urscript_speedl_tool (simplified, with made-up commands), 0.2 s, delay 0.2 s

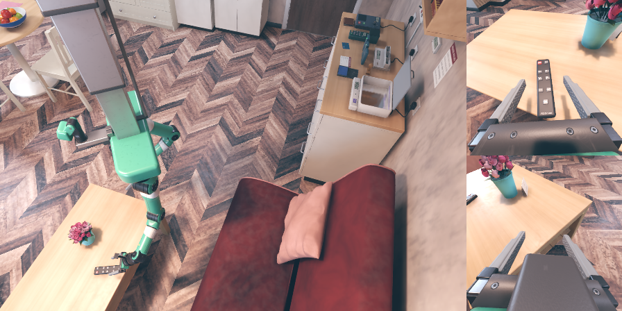R -709 1708 966, -67 60 -44, -43 17 89, 80. L -689 1742 442, -80 60 -6, -8 -1 100, 80. Base. Camera 2269, 1 82 58, 100 -1 0

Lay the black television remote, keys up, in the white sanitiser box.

right: speedl(in_tool([0.000, 0.000, 0.000, 0.00, 0.00, 0.00]), a=5)
right: rq_move(0)
left: speedl(in_tool([-0.045, -0.003, 0.076, 0.01, -0.01, -0.01]), a=5)
left: rq_move(0)
set_base([0.000, 0.000, 0.00])
